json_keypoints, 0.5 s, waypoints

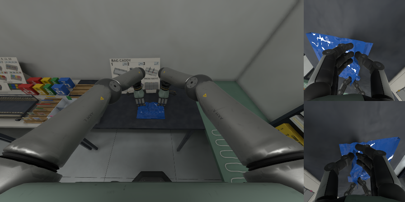R 664 -74 787, -16 13 -98, -99 1 16, 0, tips 0 -9 144, 23 11 147, 0 8 146, -23 10 147. L 663 81 786, -16 -14 -98, 99 -1 -16, 0, tips 0 9 144, 23 -11 147, 0 -8 146, -23 -10 147. Base. Head 0 49. Camera 135 0 1429, 66 0 -76, 0 -100 0
{"right": {"points": [682.2, -90.0, 904.5, 673.5, -74.3, 785.4, 653.7, -74.2, 788.6], "thumb": [0.0, -9.4, 144.4], "index": [23.0, 11.1, 146.8], "middle": [0.0, 7.9, 146.2], "ring": [-23.0, 9.8, 146.5]}, "left": {"points": [683.0, 97.8, 903.2, 673.4, 81.2, 784.4, 653.6, 81.4, 787.6], "thumb": [0.0, 9.3, 144.5], "index": [23.0, -11.4, 146.8], "middle": [0.0, -7.7, 146.0], "ring": [-23.0, -9.7, 146.7]}, "base": [0.0, 0.0, 0.000], "head": [0.000, 0.852]}

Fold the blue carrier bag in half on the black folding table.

{"right": {"thumb": [0.0, -8.3, 144.3], "index": [23.0, 11.9, 146.8], "middle": [0.0, 6.0, 144.9], "ring": [-23.0, 9.4, 147.2]}, "left": {"thumb": [0.0, 8.1, 144.1], "index": [23.0, -11.1, 146.7], "middle": [0.0, -5.6, 145.0], "ring": [-23.0, -9.8, 146.7]}}
